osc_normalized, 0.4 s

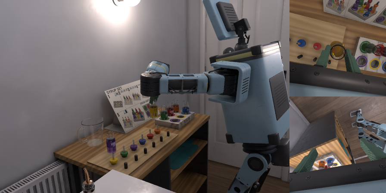R 313 -393 1096, 2 25 -97, -100 8 0, 110. L 471 234 1074, 33 4 -94, 13 -99 0, 37. Base. Camera -428 1278 1470, 66 -71 -26, -74 -67 -5

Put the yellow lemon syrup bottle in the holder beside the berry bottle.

[0.000, 0.000, 0.000, 0.000, 0.000, 0.000, -1.00, -0.060, -0.558, 0.137, -0.010, 0.000, 0.001, 0.51, 0.000, 0.000, 0.000]
